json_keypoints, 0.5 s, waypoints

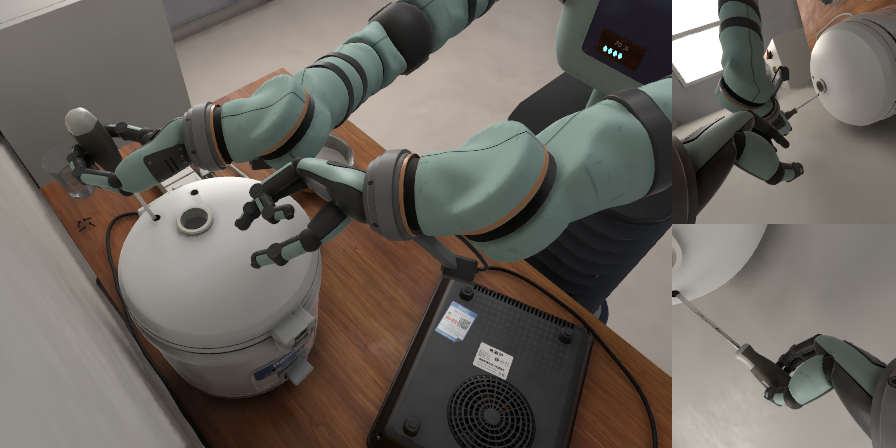R 773 -262 398, 28 -95 -11, 95 29 -13, 23, tips 13 20 104, 20 55 105, 5 55 106. L 724 -44 427, 85 -25 -47, 28 96 0, 15, tips 13 -20 104, 13 -59 105, 5 -37 62. Camera 833 185 778, -39 -45 -80, -76 65 1
{"right": {"points": [739.4, -147.6, 411.5, 752.1, -268.4, 401.2, 793.0, -255.9, 395.5], "thumb": [12.6, 19.6, 104.4], "index": [19.9, 55.3, 105.5], "middle": [5.2, 55.5, 105.6]}, "left": {"points": [622.4, -14.3, 482.8, 729.0, -27.2, 426.6, 719.1, -61.1, 426.7], "thumb": [12.8, -19.9, 104.4], "index": [12.6, -59.0, 105.0], "middle": [5.0, -36.8, 62.5]}}

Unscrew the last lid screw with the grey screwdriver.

{"right": {"points": [740.5, -148.4, 406.6, 759.7, -267.2, 395.1, 786.7, -259.0, 391.3], "thumb": [15.0, 36.7, 99.6], "index": [19.1, 45.3, 102.7], "middle": [5.5, 49.5, 103.1]}, "left": {"points": [622.0, -16.1, 483.1, 728.6, -29.1, 426.9, 718.8, -62.8, 426.9], "thumb": [13.0, -19.9, 104.4], "index": [12.4, -59.2, 105.0], "middle": [5.0, -36.7, 62.8]}}
